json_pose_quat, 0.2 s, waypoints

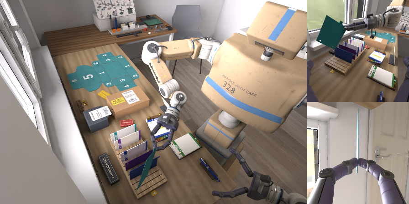R 560 -107 267, 90 32 -28, -33 94 2, 0, tips 0 -6 144, 0 6 145. L 453 128 276, 19 -96 -19, -96 -22 16, 126, tips 0 90 135, 0 -90 136. Base. Camera 861 111 914, -52 -45 -72, -70 71 7
{"right": {"position": [0.560, -0.107, 0.267], "rotation": [0.589, -0.128, 0.791, 0.107], "gripper": 0.000, "thumb": [0.000, -0.006, 0.144], "index": [0.000, 0.006, 0.145]}, "left": {"position": [0.453, 0.128, 0.276], "rotation": [0.442, 0.633, -0.442, 0.457], "gripper": 0.126, "thumb": [0.000, 0.090, 0.135], "index": [0.000, -0.090, 0.136]}, "base": [0.000, 0.000, 0.000]}

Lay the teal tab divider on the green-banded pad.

{"right": {"position": [0.550, -0.112, 0.262], "rotation": [0.583, -0.269, 0.766, 0.038], "thumb": [0.000, 0.019, 0.128], "index": [0.000, -0.031, 0.118]}, "left": {"position": [0.453, 0.127, 0.276], "thumb": [0.000, 0.091, 0.135], "index": [0.000, -0.090, 0.137]}}
